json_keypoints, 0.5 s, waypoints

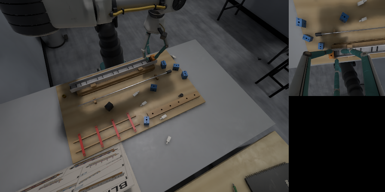R 378 112 98, 0 -4 -100, -58 -81 3, 35, tips 0 -24 200, 21 12 199, -21 12 199. Base. Camera 819 -148 607, -43 23 -87, 43 90 3
{"arm": {"points": [377.5, 116.9, 217.9, 394.0, 134.8, 97.2, 361.9, 89.8, 98.8], "thumb": [0.0, -24.5, 199.9], "index": [20.6, 11.5, 198.9], "middle": [-21.1, 11.8, 199.0]}, "base": [0.0, 0.0, 0.000]}

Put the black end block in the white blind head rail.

{"arm": {"points": [462.5, -50.9, 211.7, 488.2, -43.5, 91.5, 435.9, -61.8, 92.0], "thumb": [0.0, -24.4, 199.9], "index": [20.2, 11.2, 199.1], "middle": [-21.3, 11.8, 199.0]}, "base": [0.0, -0.1, 0.000]}
